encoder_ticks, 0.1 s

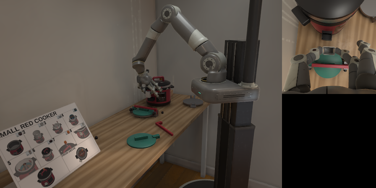R joints 42 38 4 108 -60 50 -159, 393 -435 162, -27 -38 -89, -82 57 0, 35, tips 0 -31 176, 30 95 177, 0 27 178, -30 95 177. Torso joints 894. Base. Camera 553 1142 607, -6 -96 -28, -100 8 -5
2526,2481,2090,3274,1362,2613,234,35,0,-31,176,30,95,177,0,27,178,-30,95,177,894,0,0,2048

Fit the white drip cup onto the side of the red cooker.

2543,2486,2089,3263,1352,2610,220,20,0,-22,174,30,95,177,0,15,174,-30,95,176,894,0,0,2048
